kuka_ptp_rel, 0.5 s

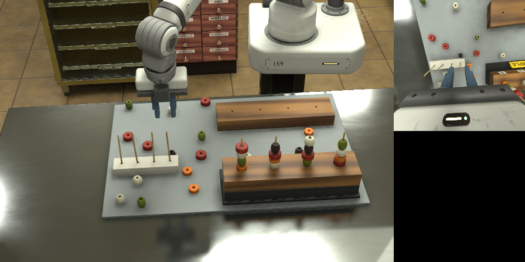R joints 30 43 68 -5 76 -33, 600 -331 1077, -14 -1 -99, -8 100 0, 26. Torso joints 554. Camera 1651 -162 1930, -75 -7 -65, -6 100 -4

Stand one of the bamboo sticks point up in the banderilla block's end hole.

PTP_REL {A1 -0.82, A2 2.32, A3 -2.89, A4 0.10, A5 0.65, A6 0.75}
